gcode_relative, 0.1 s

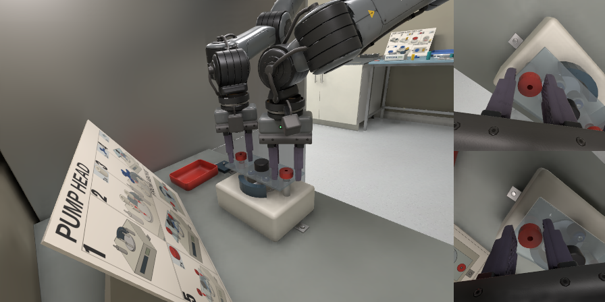R 617 -65 945, 0 0 -100, -72 70 0, 35. L 615 72 945, 0 1 -100, 54 -84 0, 35. Base. Camera 963 338 1199, -55 -73 -41, -76 64 -12

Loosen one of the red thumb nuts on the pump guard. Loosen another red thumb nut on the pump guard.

T1 G91 G1 X0.0 Y0.0 Z0.0 A0.0 B0.0 C-11.9 S35.4
T2 G91 G1 X-0.4 Y0.5 Z0.5 A0.1 B0.0 C-12.6 S35.3
